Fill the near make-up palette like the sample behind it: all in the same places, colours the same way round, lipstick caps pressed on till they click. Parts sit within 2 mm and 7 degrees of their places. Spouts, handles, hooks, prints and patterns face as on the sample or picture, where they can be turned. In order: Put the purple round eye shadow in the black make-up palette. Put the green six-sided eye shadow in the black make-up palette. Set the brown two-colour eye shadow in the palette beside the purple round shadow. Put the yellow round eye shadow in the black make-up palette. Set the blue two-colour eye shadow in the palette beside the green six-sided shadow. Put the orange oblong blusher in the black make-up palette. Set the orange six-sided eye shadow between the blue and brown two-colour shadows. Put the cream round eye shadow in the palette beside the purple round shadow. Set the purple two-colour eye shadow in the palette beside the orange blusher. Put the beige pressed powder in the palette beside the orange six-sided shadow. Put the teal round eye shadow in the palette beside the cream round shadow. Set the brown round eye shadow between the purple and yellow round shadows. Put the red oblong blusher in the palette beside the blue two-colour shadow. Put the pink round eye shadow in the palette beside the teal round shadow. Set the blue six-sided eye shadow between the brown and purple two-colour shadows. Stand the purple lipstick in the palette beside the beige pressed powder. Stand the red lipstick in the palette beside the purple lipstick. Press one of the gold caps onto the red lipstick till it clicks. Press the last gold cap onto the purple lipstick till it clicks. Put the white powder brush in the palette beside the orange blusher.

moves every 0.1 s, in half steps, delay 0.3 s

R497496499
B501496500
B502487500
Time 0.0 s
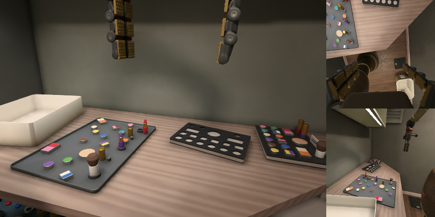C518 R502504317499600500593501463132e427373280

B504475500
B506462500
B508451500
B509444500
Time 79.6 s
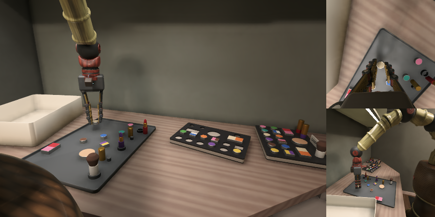C518 R433569434500600500596500526024e444430351

R624474458
R626480457
R626484457
R626488457
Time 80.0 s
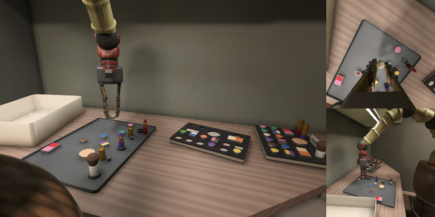C518 R457562427499600500596501526024e458422346

R626492457
R627494459
R627498459
R626504457
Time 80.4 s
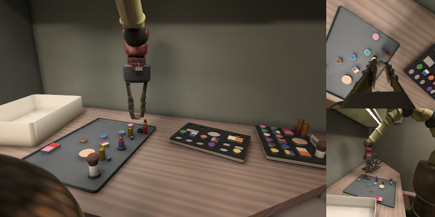C518 R483560419499600500596501526024e472418342

R624512458
R623516459
R610524463
R594530467
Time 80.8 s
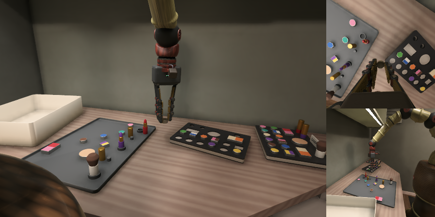C518 R509561411499600500596501526024e486419338

R566536476
R543534485
R520528491
R508516497
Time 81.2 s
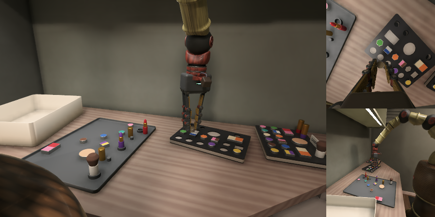C518 R531566404499600500596501526024e498425336

R501506497
R499500498
hold
hold
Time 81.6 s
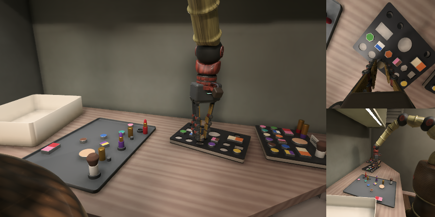C518 R535572403500600500596501526024e500428337

R499496498
hold
R496496498
hold
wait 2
